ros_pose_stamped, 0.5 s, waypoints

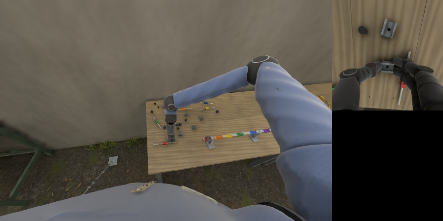R 546 46 23, 0 0 -100, -95 -31 0, 28, tips 0 -26 176, 15 24 178, -15 24 178. Base. Camera 134 9 834, 63 10 -77, 16 -99 0
pose: {position: {x: 0.5463, y: 0.0460, z: 0.0232}, orientation: {x: -0.810, y: 0.586, z: 0.000, w: 0.003}}
gripper: {position: 0.0278}
thumb: {thumb_x: 0.0000, thumb_y: -0.0262, thumb_z: 0.1760}
index: {index_x: 0.0152, index_y: 0.0243, index_z: 0.1777}
middle: {middle_x: -0.0152, middle_y: 0.0239, middle_z: 0.1780}
base: {forward: 0.0000, left: 0.0000, turn_left: 0.000}

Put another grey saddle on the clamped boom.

pose: {position: {x: 0.5480, y: 0.0059, z: 0.0610}, orientation: {x: -0.810, y: 0.586, z: 0.000, w: 0.003}}
gripper: {position: 0.0128}
thumb: {thumb_x: 0.0000, thumb_y: -0.0191, thumb_z: 0.1738}
index: {index_x: 0.0152, index_y: 0.0193, index_z: 0.1764}
middle: {middle_x: -0.0152, middle_y: 0.0185, middle_z: 0.1765}
base: {forward: 0.0000, left: -0.0001, turn_left: -0.001}
